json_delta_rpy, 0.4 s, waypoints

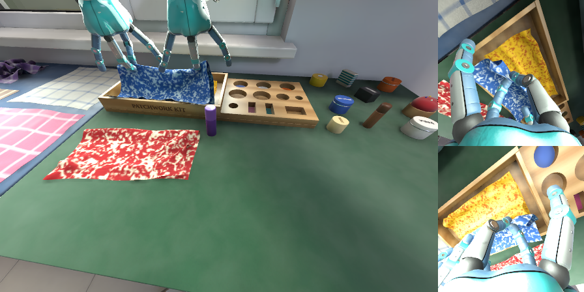R 535 -12 875, 22 -7 -97, -98 2 -22, 0, tips 0 -7 125, 75 0 121, 0 2 119, -83 0 119. L 576 147 870, 20 -5 -98, 98 -4 20, 0, tips 0 5 125, 75 0 122, 0 -6 123, -75 0 122. Base. Head -8 48. Camera 156 -11 1006, 66 -9 -74, -14 -99 0

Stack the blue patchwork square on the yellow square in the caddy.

{"right": {"position": {"x": 26.8, "y": -8.5, "z": -13.0}, "rotation": {"roll": -0.6, "pitch": -2.0, "yaw": 0.5}, "thumb": {"thumb_x": 0.0, "thumb_y": 36.7, "thumb_z": -34.5}, "index": {"index_x": 0.1, "index_y": 0.0, "index_z": -0.1}, "middle": {"middle_x": 0.0, "middle_y": -35.7, "middle_z": -40.8}, "ring": {"ring_x": -1.9, "ring_y": 0.0, "ring_z": -1.6}}, "left": {"position": {"x": 26.7, "y": -7.7, "z": -14.2}, "rotation": {"roll": -0.5, "pitch": -2.2, "yaw": 0.4}, "thumb": {"thumb_x": 0.0, "thumb_y": -35.6, "thumb_z": -35.1}, "index": {"index_x": 0.6, "index_y": 0.0, "index_z": 0.2}, "middle": {"middle_x": 0.0, "middle_y": 41.8, "middle_z": -48.9}, "ring": {"ring_x": -0.2, "ring_y": 0.0, "ring_z": -0.5}}}
